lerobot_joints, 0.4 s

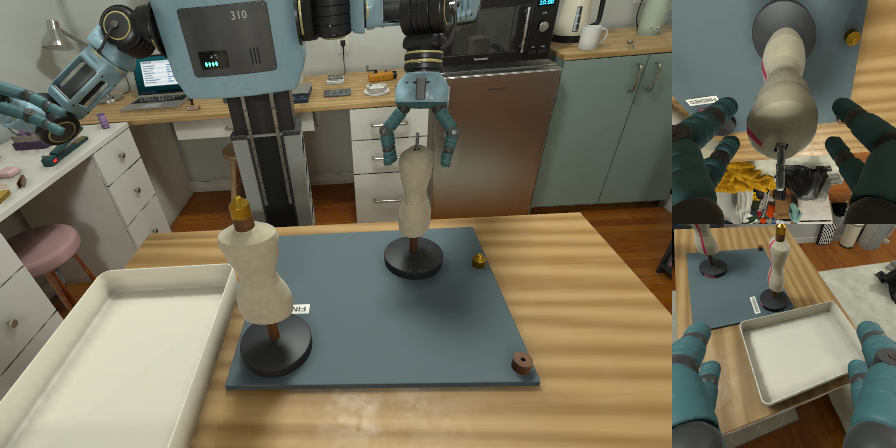R joints 25 48 8 108 -83 88 -134, 496 -255 1158, 40 75 -52, 91 -39 13, 112, tips 19 -66 131, 19 66 131, -19 66 131, -19 -66 131. L joints 88 86 -84 116 87 -76 -73, 462 362 1039, 30 -8 -95, 24 97 -1, 74, tips 19 46 131, 19 -44 131, -19 -48 131, -19 45 131. Torso joints 734. Base. Camera 1058 239 1322, -82 -4 -56, 1 100 -9
{"right_j1.pos": 25.5, "right_j2.pos": 47.9, "right_j3.pos": 8.4, "right_j4.pos": 108.0, "right_j5.pos": -82.9, "right_j6.pos": 88.2, "right_j7.pos": -133.7, "right_grip.pos": 100, "right_thumb_x.pos": 18.6, "right_thumb_y.pos": -65.8, "right_thumb_z.pos": 131.2, "right_index_x.pos": 18.6, "right_index_y.pos": 65.7, "right_index_z.pos": 131.2, "right_middle_x.pos": -18.6, "right_middle_y.pos": 65.7, "right_middle_z.pos": 131.2, "right_ring_x.pos": -18.6, "right_ring_y.pos": -65.7, "right_ring_z.pos": 131.2, "left_j1.pos": 88.1, "left_j2.pos": 86.1, "left_j3.pos": -84.3, "left_j4.pos": 116.2, "left_j5.pos": 86.8, "left_j6.pos": -75.9, "left_j7.pos": -73.2, "left_grip.pos": 66, "left_thumb_x.pos": 19.0, "left_thumb_y.pos": 45.9, "left_thumb_z.pos": 131.1, "left_index_x.pos": 18.6, "left_index_y.pos": -44.5, "left_index_z.pos": 131.4, "left_middle_x.pos": -18.6, "left_middle_y.pos": -47.6, "left_middle_z.pos": 131.2, "left_ring_x.pos": -18.6, "left_ring_y.pos": 45.2, "left_ring_z.pos": 131.3, "t1.pos": 734.2, "forward.pos": 0.0, "left.pos": 0.0, "turn_left.pos": 0.0}

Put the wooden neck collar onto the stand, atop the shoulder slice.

{"right_j1.pos": 25.4, "right_j2.pos": 47.9, "right_j3.pos": 8.5, "right_j4.pos": 108.1, "right_j5.pos": -82.9, "right_j6.pos": 88.2, "right_j7.pos": -133.7, "right_grip.pos": 100, "right_thumb_x.pos": 18.6, "right_thumb_y.pos": -65.8, "right_thumb_z.pos": 131.2, "right_index_x.pos": 18.6, "right_index_y.pos": 65.7, "right_index_z.pos": 131.2, "right_middle_x.pos": -18.6, "right_middle_y.pos": 65.7, "right_middle_z.pos": 131.2, "right_ring_x.pos": -18.6, "right_ring_y.pos": -65.7, "right_ring_z.pos": 131.2, "left_j1.pos": 90.3, "left_j2.pos": 87.8, "left_j3.pos": -81.6, "left_j4.pos": 117.7, "left_j5.pos": 89.3, "left_j6.pos": -80.0, "left_j7.pos": -73.5, "left_grip.pos": 68, "left_thumb_x.pos": 19.0, "left_thumb_y.pos": 47.2, "left_thumb_z.pos": 130.7, "left_index_x.pos": 18.6, "left_index_y.pos": -46.5, "left_index_z.pos": 131.3, "left_middle_x.pos": -18.6, "left_middle_y.pos": -46.4, "left_middle_z.pos": 131.1, "left_ring_x.pos": -18.6, "left_ring_y.pos": 46.1, "left_ring_z.pos": 131.1, "t1.pos": 734.2, "forward.pos": 0.0, "left.pos": 0.1, "turn_left.pos": 0.0}
